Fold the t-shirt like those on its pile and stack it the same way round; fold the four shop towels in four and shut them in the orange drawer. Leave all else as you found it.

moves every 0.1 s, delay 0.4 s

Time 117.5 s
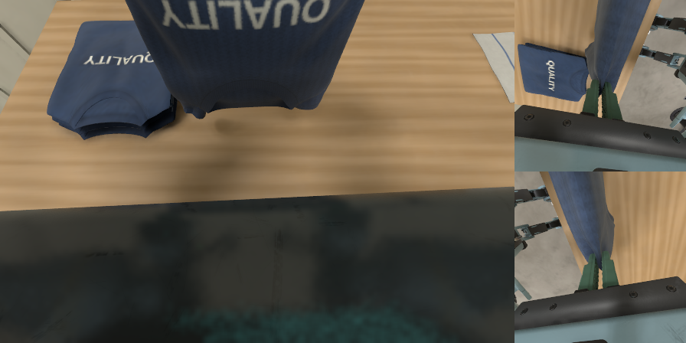C566 R527521320500600500495500600008e592492287 L465521317500600501505501400007e405495279 E497566

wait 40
R500500495499500500500 L500500495498500500500
R500500489497500499500 L500499489496500500500
R501499483495500499500 L501499483494501499500
R501500478493500499500 L501500478493501499500
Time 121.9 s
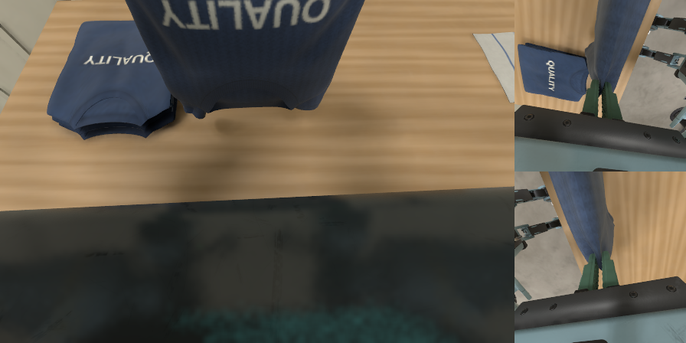C566 R527521320500600500495500600008e592492287 L465521317500600501505501400007e405495279 E497566

R501500476492501500500 L501500476492500500500
R501500476492501500500 L501500476492500500500
R502500476492500500500e505498497 L501500476492500499500e496499497
R501500476492500500500 L501500476492500499500e496498497
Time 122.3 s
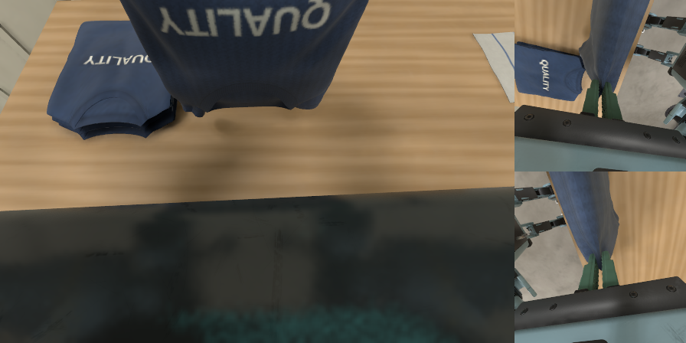C566 R527521315500600495495505600008e592492287 L465521313500600495504495400007e404495279 E497566

R501499476492500500500 L501499476492500500500e497499498
R501500477492500499500 L501500477492501500500e497501499
R501500482493500499500 L501500482493501500500e497501499
R501499487495500500500 L501500488495500500500
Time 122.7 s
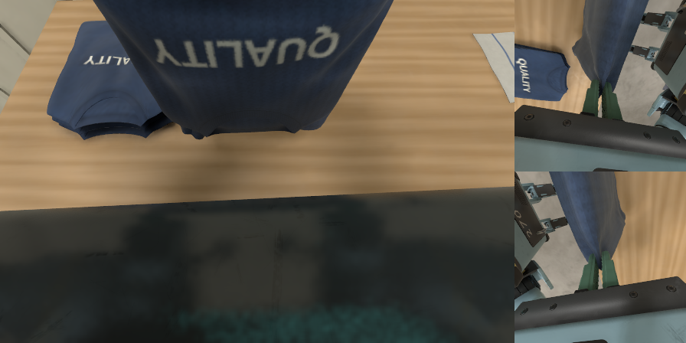C566 R528522305501599484495516599008e595493286 L466521302501599484505484401007e402496278 E497566

R501499493 L500500493
R500500498
L500499500
hold
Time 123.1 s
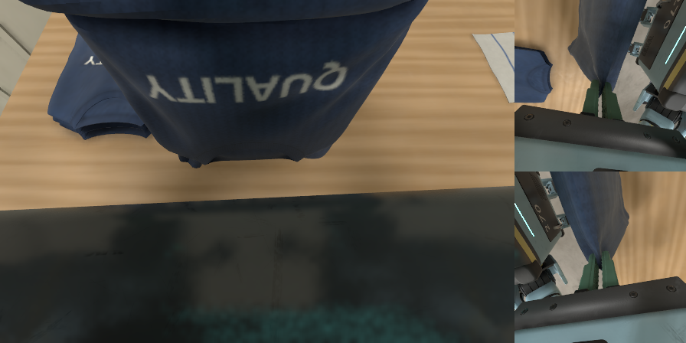C566 R528522296502596473496527596008e596493285 L466522293501596473504473404007e400496278 E497566

hold
hold
B501503500
B503507500
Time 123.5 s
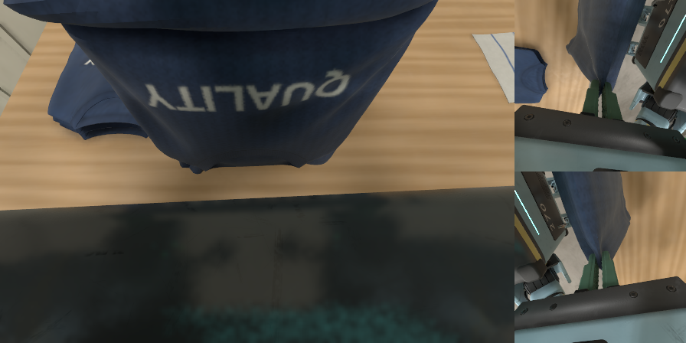C566 R528522294501596471495529596007e597493285 L466522291501596471504471404007e400496277 E497566

L498500500499500499500 B505511500
B506515500
B507518500
B509521500
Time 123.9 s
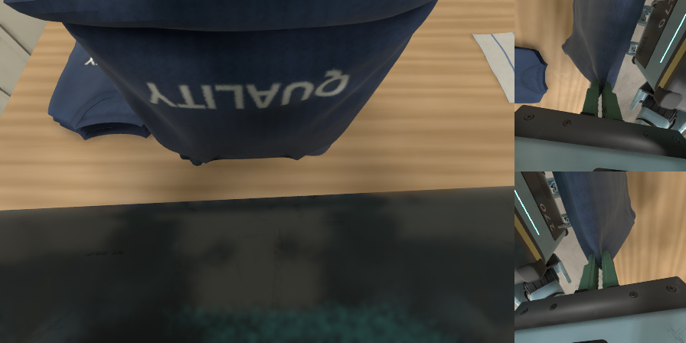C566 R528522294501596471495529596007e596493285 L466522291501596471504471404007e400496278 E497566

L500500500 B510524500
B511528499
B512530499
B513532500
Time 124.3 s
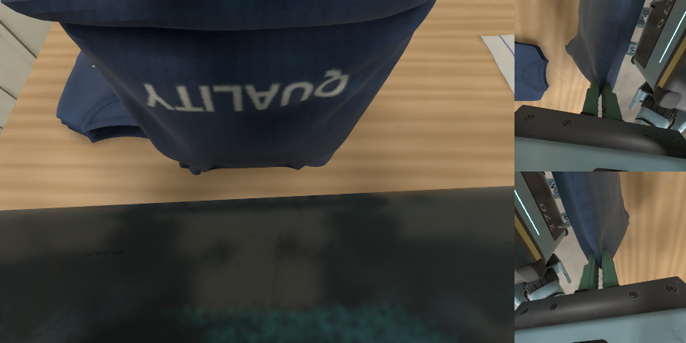C566 R528522294501596471495529596007e597493285 L466522291502595470504470405007e400496277 E497566

B514534500
B515536500
B515537500
B515537500
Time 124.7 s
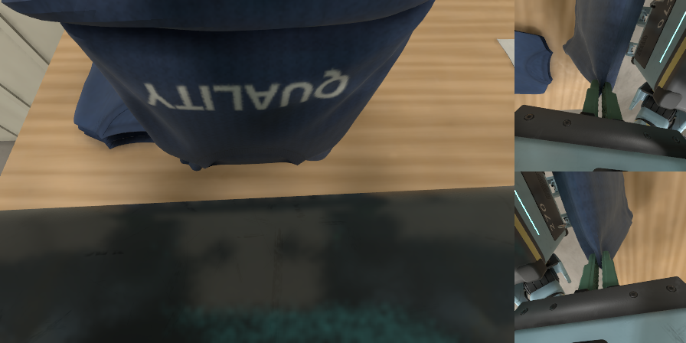C566 R528522294501596471495529596007e597493285 L466522291502595470504470405007e400496278 E497566

B515537499
B515538499
B515538500
B515537500
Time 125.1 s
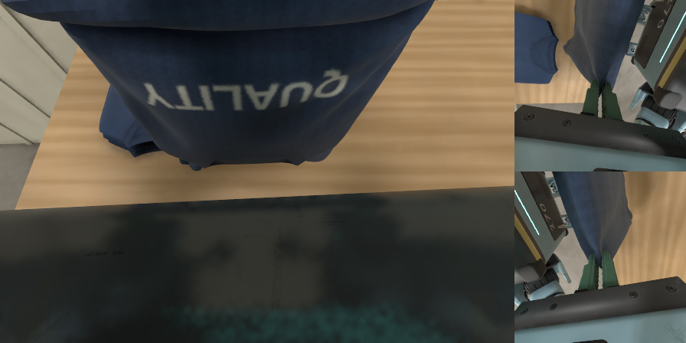C566 R528522294501596471495529596007e597493285 L466522291502595470504470405007e400496277 E497566

B515535500
B514534499
B513532499
B512530500
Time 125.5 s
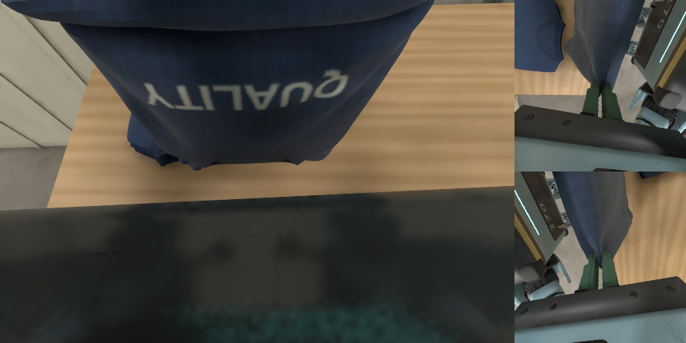C566 R528522294501596471495529596007e597493285 L466522291502595470504470405007e400496278 E497566

B511528500
B510525500
B509521500
B507518500
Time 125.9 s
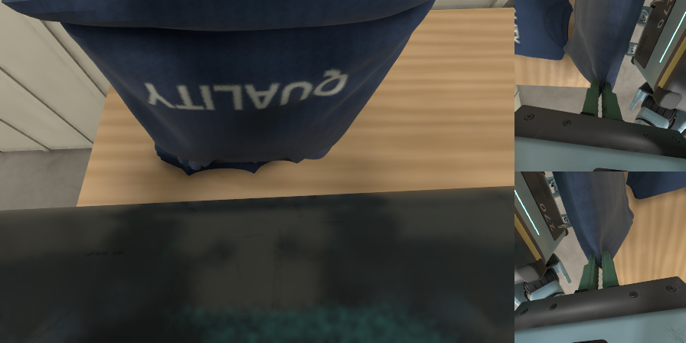C566 R528522294501596471495529596007e597493285 L466522291502595470504470405007e400496277 E497566

B506515500
B505511500
B503507500
hold
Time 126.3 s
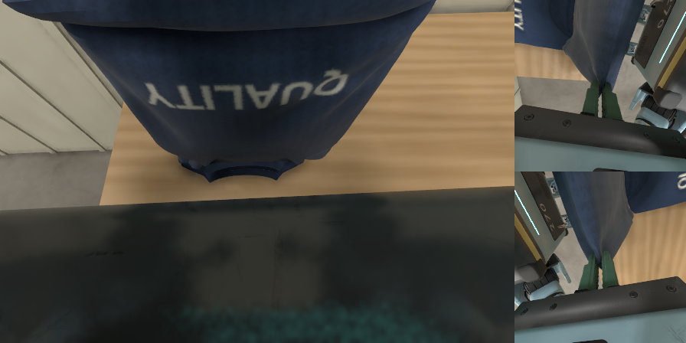C566 R528522294502596471495529596007e597493285 L466522291502595470504470405007e400496277 E497566

hold
hold
hold
hold
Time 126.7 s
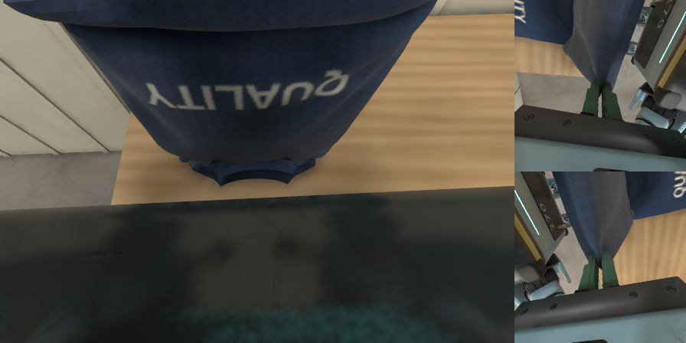C566 R528522294502596471495529596007e597493285 L466522291502595470504470405007e400496277 E497566

hold
hold
hold
hold
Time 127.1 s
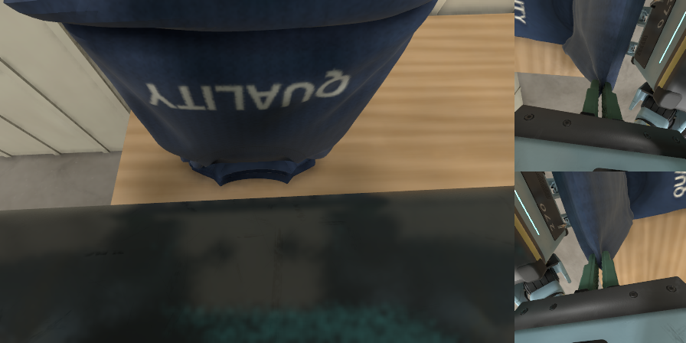C566 R528522294501596471495529596007e597493285 L466522291502595470504470405007e400496278 E497566

hold
hold
hold
hold
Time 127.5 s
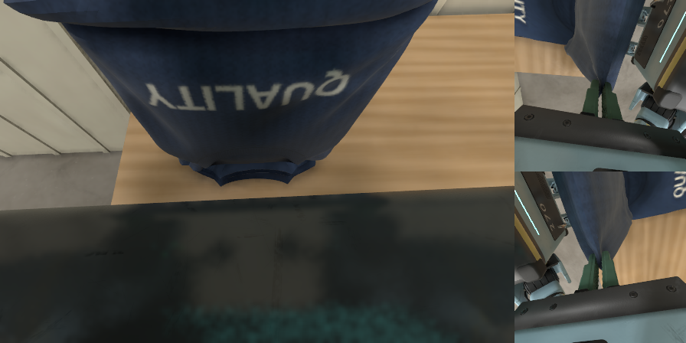C566 R528522294501596471495529596007e597493285 L466522291502595470504470405007e400496278 E497566

hold
hold
hold
hold
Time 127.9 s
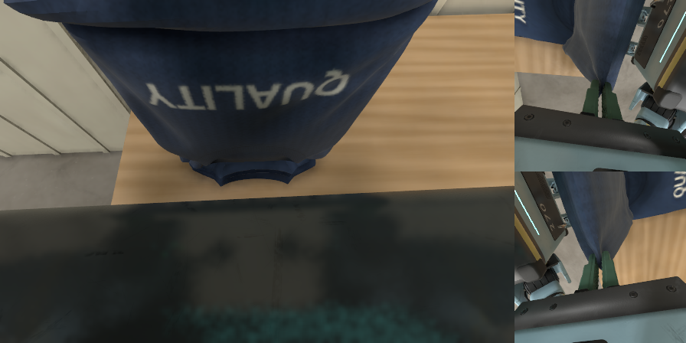C566 R528522294501596471495529596007e597493285 L466522291502595470504470405007e400496278 E497566

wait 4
R501505501 L501505501
R502510503 L502510503
R504516506499500500500 L503516506
R504519509 L504519508
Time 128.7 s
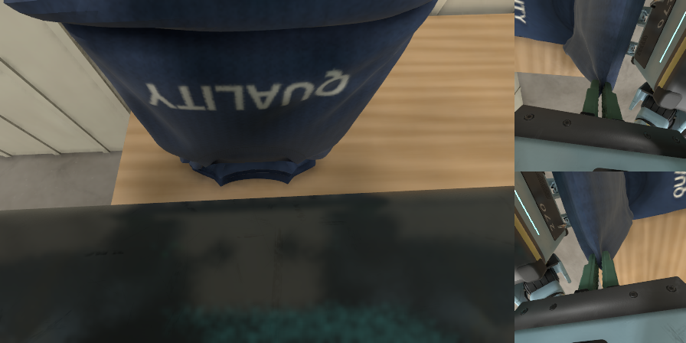C566 R528522294501596471495529596007e597493285 L466522291502595470504470405007e400496278 E497566

R503521510 L503521509
R502521511 L501520510
R500520512 L500520512e499508504
R500519513 L500520513
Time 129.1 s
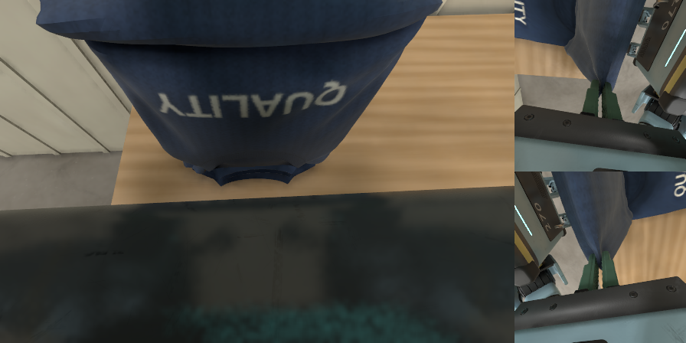C566 R529527296501596471495529595007e598495286 L467527293502595470504470405007e400498279 E497566

R500518514e499507505 L499519514
R500518515e498507505 L499518515
R499517516e497508506 L499517516501499500500
R499517516e497509506 L499517517
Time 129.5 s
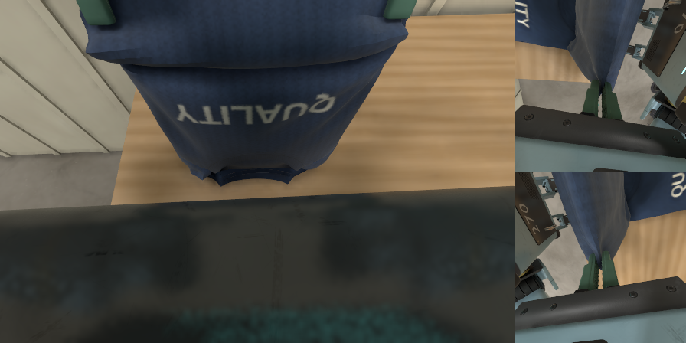C566 R530536301501596470495530595007e599500289 L468536297502595470504470405007e400503282 E497566

R499515517 L499515517
R500516518 L499515517
R500514518 L499514518
R499514518 L499514519
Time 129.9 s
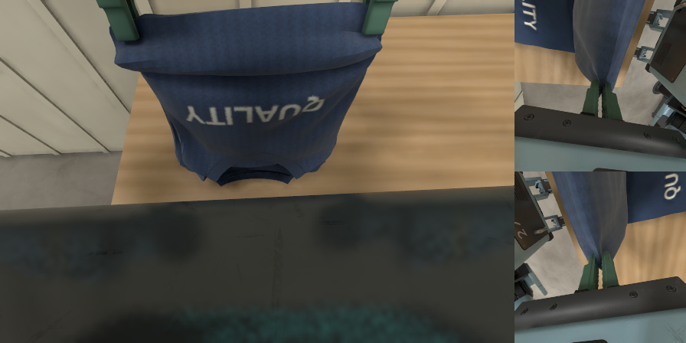C566 R530544307501596470495530595007e598504292 L468544304502596471505471405007e400507284 E497566

R499513519 L499513519
R500513519 L499513519
R500510515 L499510516
R500507511 L499507511
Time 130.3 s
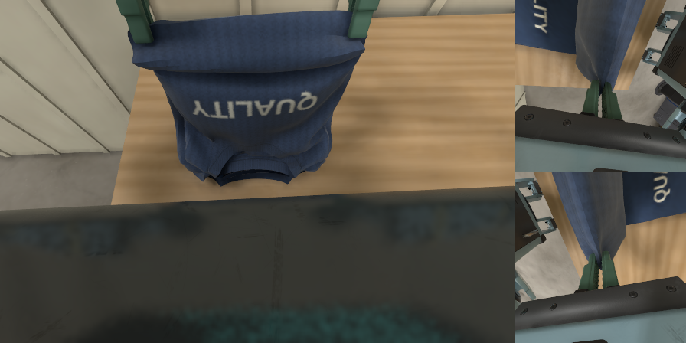C566 R529551315501596470495530595007e596508294 L467551312502596471505471405007e402511287 E497566

R500503505 L500503505
R500501501 L500501501
hold
R500500500
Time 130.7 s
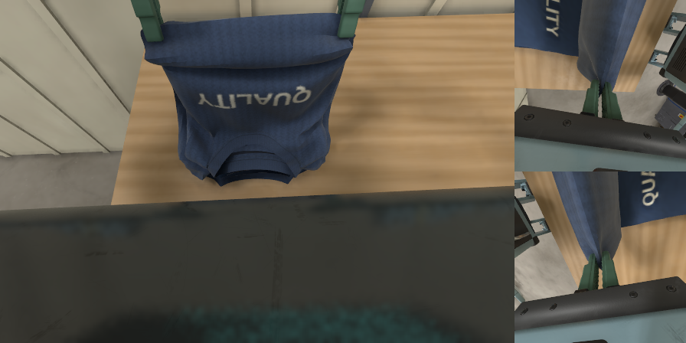C566 R529556322501595470495530595007e593511297 L467556319502596471505471405007e405515289 E497566

hold
hold
hold
R499499500
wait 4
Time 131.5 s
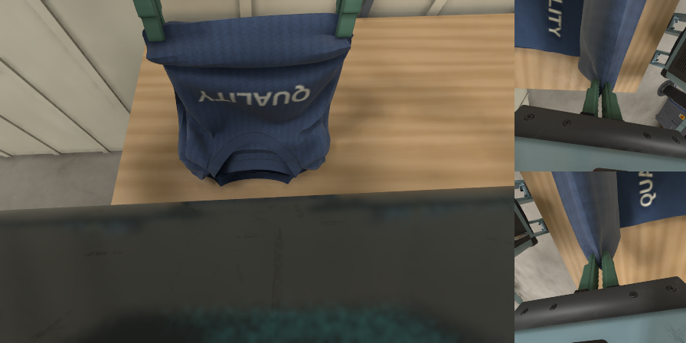C566 R529556323501596471495529595007e592512298 L467556320502596471505471404007e405515290 E497566

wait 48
R500501501 L500500501
R500503505 L500503504e503498501
R500506509 L499507509
R500510514501500499500 L499510515500500501500
R499514518 L498513519
R499515520501499500500 L498514520501500501500
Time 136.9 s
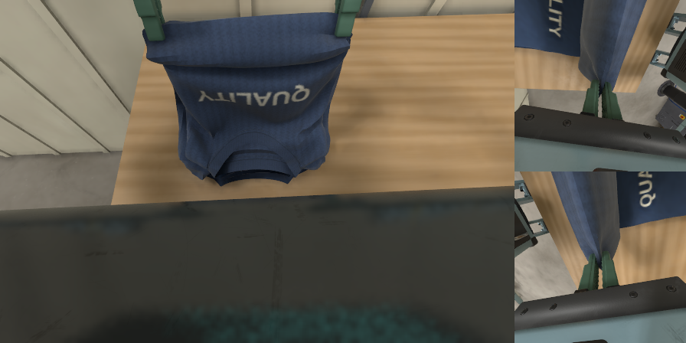C566 R528556324501596471495529595007e592512298 L467556321502596471505471404007e406515290 E497566

R499515520502499500500 L499515520502501500500
R499514520502500500500 L499515520502501500500
R499515520502501500500 L498515520502500500500
R499515520502500500500e490504503 L498515520503500500500
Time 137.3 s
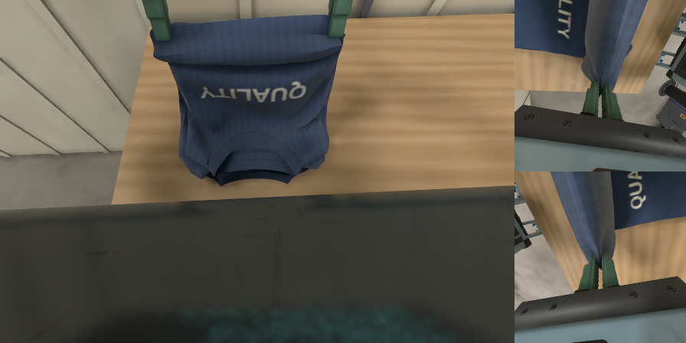C566 R528561331502596471495529596007e589514300 L466561328501596471505471404007e409517292 E497566

R499515519503500500500 L499515519503500500500
R499515519503500500500 L499515519502500500500e511504504
R500516519503500500500 L499516519503500500500
R500516519503500500500 L499516519503500501500
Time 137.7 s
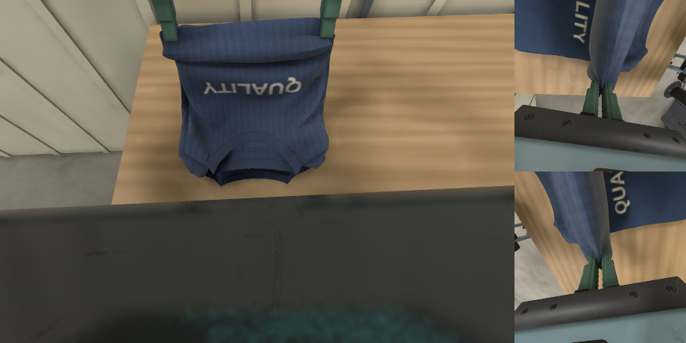C566 R527568340501597474495526596008e585518302 L466568337501596474505474404007e413521294 E497566

R500516519503500500500 L498517519503500501500
R499516519503500500500 L499516519503500500500
R499516519503500500500 L499516519504500500500
R499516519504500500500 L499517519504500500500
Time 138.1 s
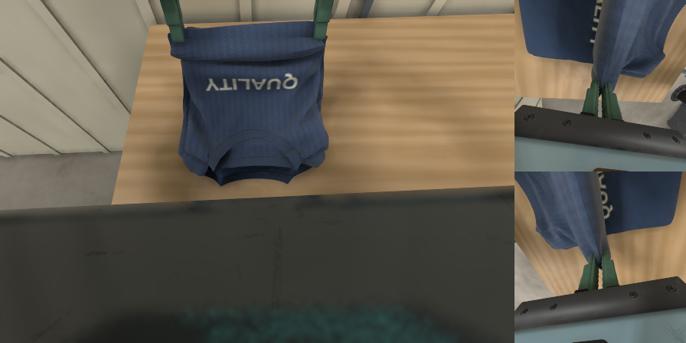C566 R527575348501598478495522597008e580521304 L465575345501597478505478403007e417524296 E497566

R500517519505500500500 L498517519504500500500
R500517519505500500500 L499517519505500500500
R500517519505500500500 L499518518505500501500
R499518518505500500500 L499518518505500501500
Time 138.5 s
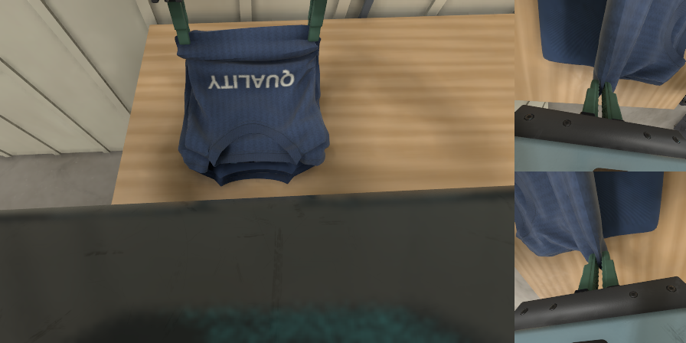C566 R526582356501598482495518598008e575526306 L465582353500598482505482402007e422528298 E497566

R499518518505500500500 L499518519506500500500
R500518518506500500500 L499517519506500500500
R500517518506500500500 L499517517506500501500
R500514514505500500500 L499514514505500501500
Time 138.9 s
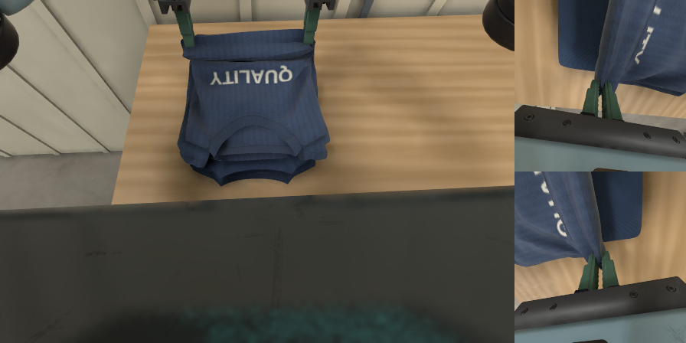C566 R526590365501599489495511599008e570530307 L464590362500599489505489401007e428533300 E497566

R500510510504500500500 L499511510504500500500
R500505506503500500500 L499506505
hold
hold
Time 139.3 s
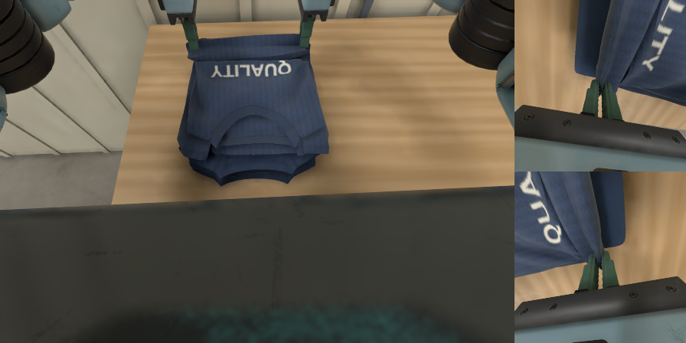C566 R526598372500600497495503600008e564535307 L464598369499600497505497400007e433537300 E497566

hold
L500500501
hold
hold
hold
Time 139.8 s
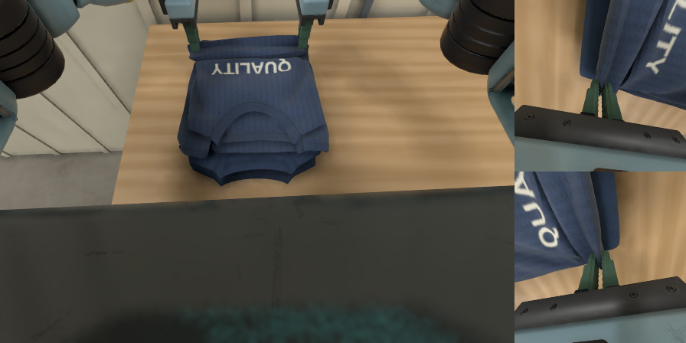C566 R526600374500600500495500600008e563537308 L464600371500600499505499400007e435539301 E497566

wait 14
R500501501500500500507 L500500501500500500508
R500500503500500500522 L500500502500500500523
R500499503 L500499503
R499497503 L500497503
R500494503 L500494503
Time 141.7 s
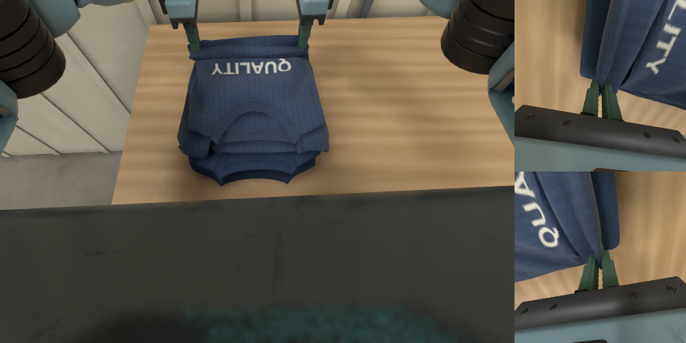C566 R526600374500600500495500600008e563537308 L464600371500600499505499400007e435539301 E497566

R500490502 L500490503
R500485501 L501485501
R500481500 L501481500
R499479500 L500479500
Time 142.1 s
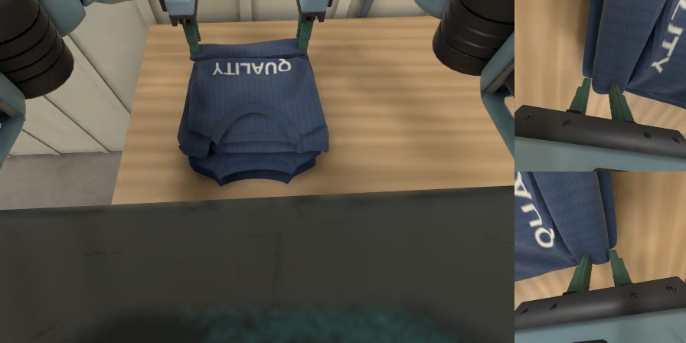C566 R526599376500600500495500600030e561537307 L464599372500600499505499400030e437539301 E497566

R499479500 L500480500
R500487500 L500487500
hold
hold
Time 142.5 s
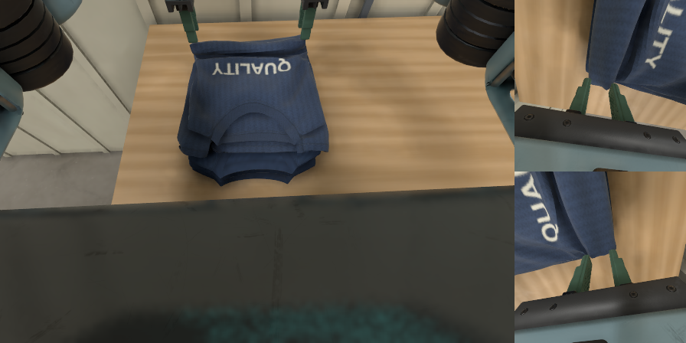C566 R526592376500600500495500600030e560534307 L464592373500600499505499400030e439537301 E497566

hold
hold
hold
L499500500
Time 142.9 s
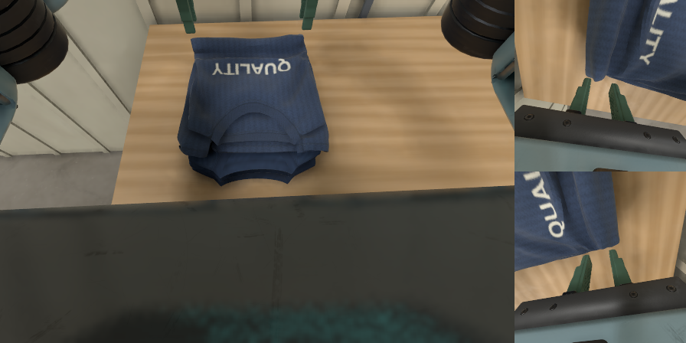C566 R526587376500600500495500600030e560532307 L464587373500600499505499400030e439534301 E497566

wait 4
R499499492500500500516 L501499492501500500516e479492500
R499499483 L502498483
R499498474 L502498474
R499499467 L504498468
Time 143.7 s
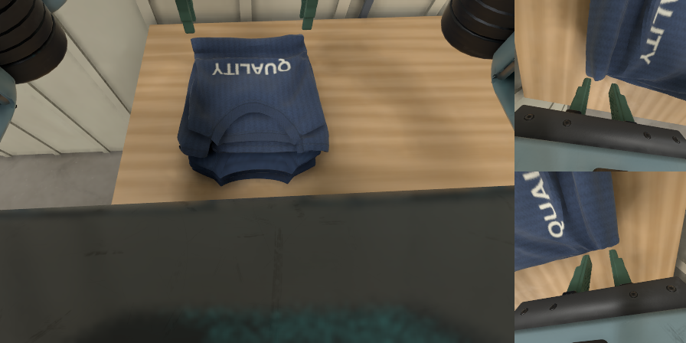C566 R526587376500600500495500600030e560532307 L464587373500600499505499400030e439534301 E497566

R499498464 L504497465e464491492
R499499462e531488493 L504498462e469489491
R498499461 L504499461
R498498461 L505499462
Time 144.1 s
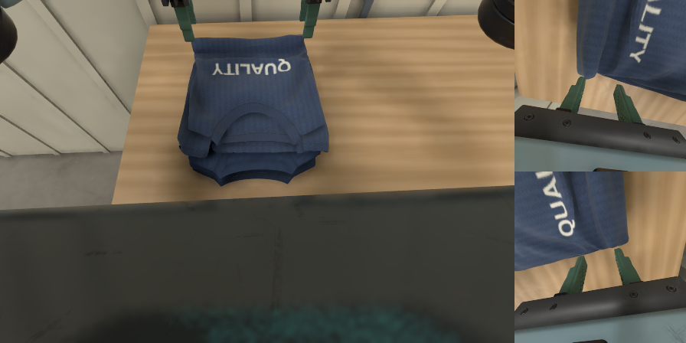C566 R525587369501600500495500600046e570529307 L464587366499600500505500400046e427531299 E497566

R498501461 L505501462
R497502462 L505501462500500500500
R497506463 L505505463e485497493
R498510464 L505509464e488497494
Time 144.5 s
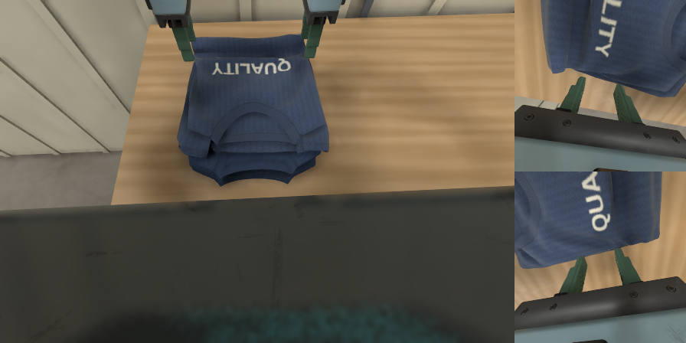C566 R525586353500600500495500600046e584523304 L466586350500600500505500400046e412526295 E497566

R498511470 L505511471
R499509478 L504510479
R499506489500500501500 L502506489
R499502497
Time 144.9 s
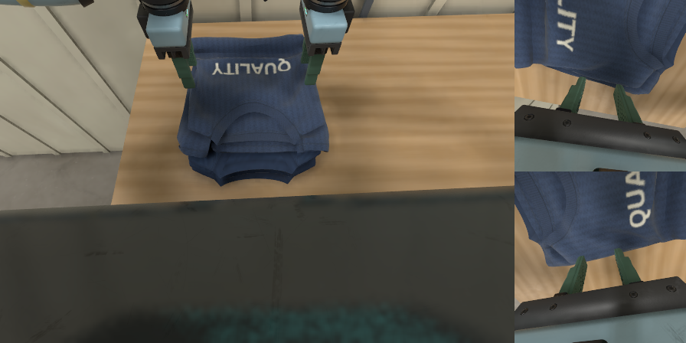C566 R524587336500600500495500600046e592522301 L468587333500600501505501400046e404525292 E497566

hold
R500500500 L500500500
L500500500500501500497
R501505501 L502504500
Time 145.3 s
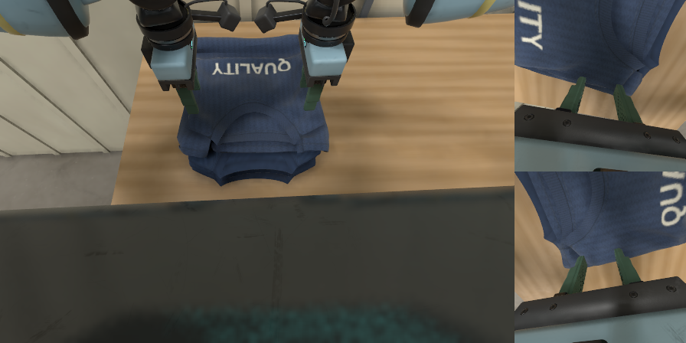C566 R524591326500600500495500600046e595522300 L470591323500600501505501400046e401526291 E497566

R502510502e498501501 L503510500
R502518502 L503518500
R501523502500501499500 L503523501
R501522501 L502522501500500499500
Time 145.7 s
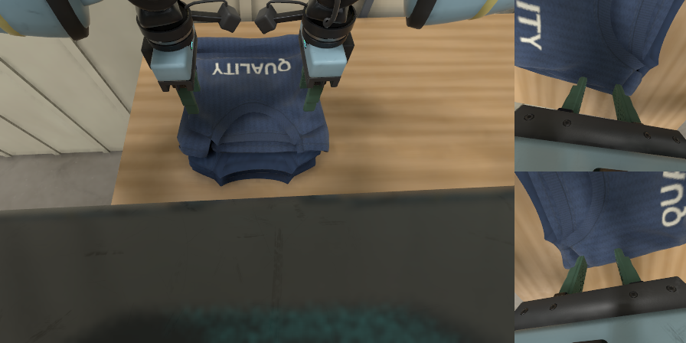C566 R524591326500600500495500600046e595523300 L470591323500600500504500400043e401526291 E497566

R500516500500500500500 L500517500e501506501
R500509500500499500497 L500509500
R500503500
R500501499500500500500
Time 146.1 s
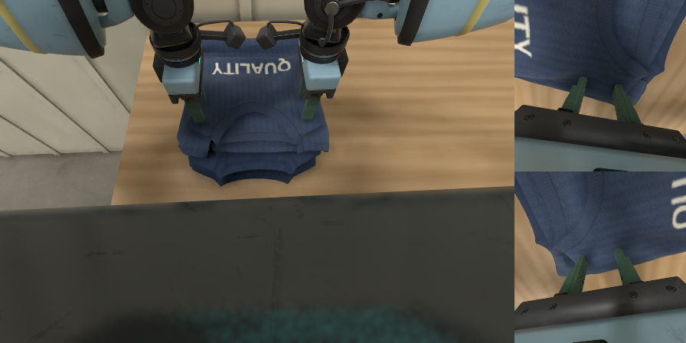C566 R524599326501600500496500600046e594525300 L472599323500600500504500400043e402529292 E497566

hold
hold
hold
L499501500
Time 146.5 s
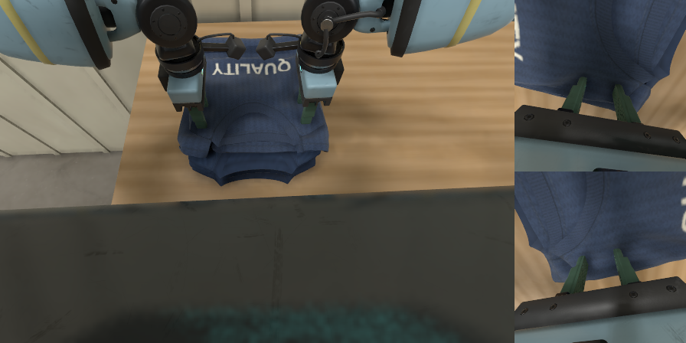C566 R524603327501600500495500600043e594528301 L472603323500600500504500400043e403531292 E497566

R500502501 L499502500
L500502500
R500503500 L500502500
L500502500
R500503499 L500503500
hold
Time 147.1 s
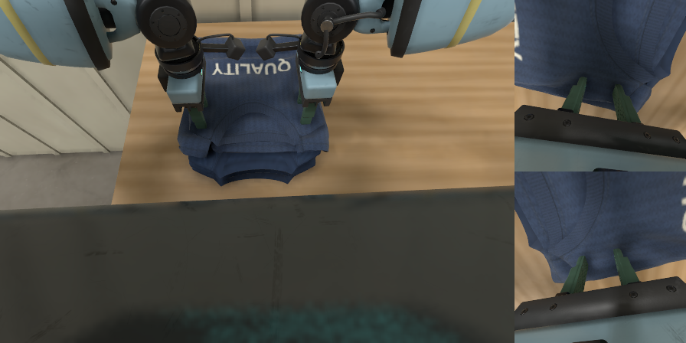C566 R524603327501600500495500600043e594528301 L471603323501600500504500400043e403532292 E497566

R500503500 L500502500
L500502500
R500503500
hold
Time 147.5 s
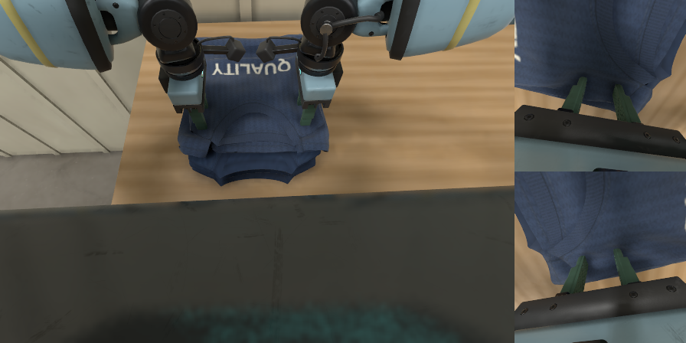C566 R524604326501600500495500600043e594528301 L471604323501600500504500400043e403532292 E497566

R500502500 L500501500
L500502500
R500502500
hold
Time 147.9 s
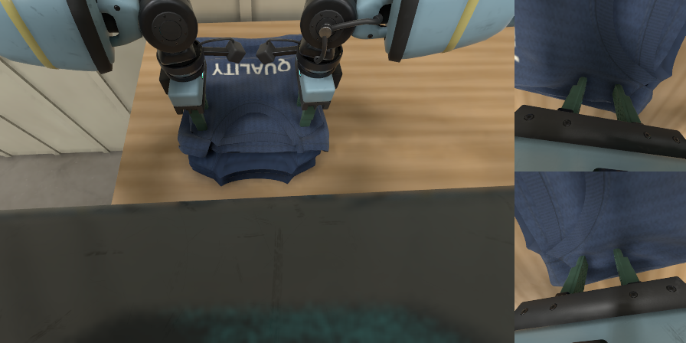C566 R524605327501600500495500600043e594529301 L471604323501600500504500400043e403532292 E497566

R500502500 L500501501
hold
L500501500
hold
hold
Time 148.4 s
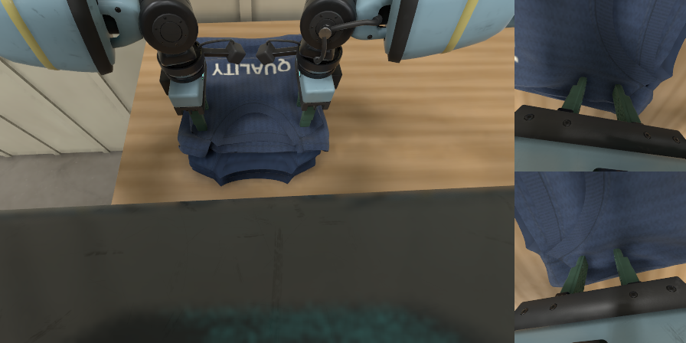C566 R524605327501600500495500600043e594529301 L471605323501600500504500400043e403533292 E497566

hold
hold
R500502500 L500501500
L500502500
hold
hold
L500502501
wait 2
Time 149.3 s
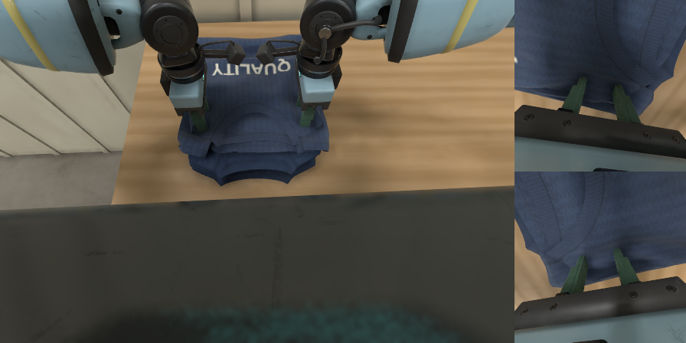C566 R524605327501600500495500600043e594529302 L471606323501600500504500400043e403533293 E497566

L500502500
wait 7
R500503500500500500494 L500501500500500500493
R500502500
L500502500
hold
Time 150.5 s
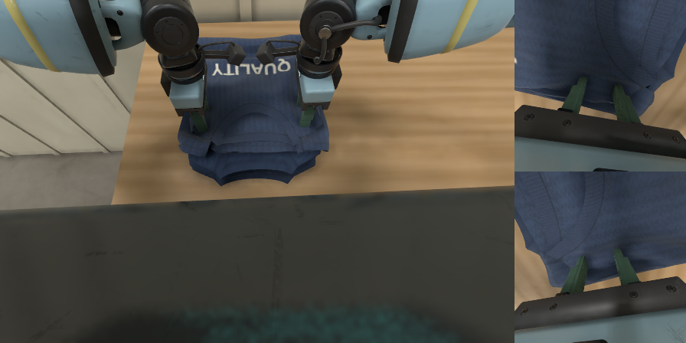C566 R524605327501600500495500600043e594529302 L471606323501600500504500400043e403533293 E497566

R500503500499500500495 L500502500499500500495
hold
R500502500500500500493 L500502501500500500494
hold
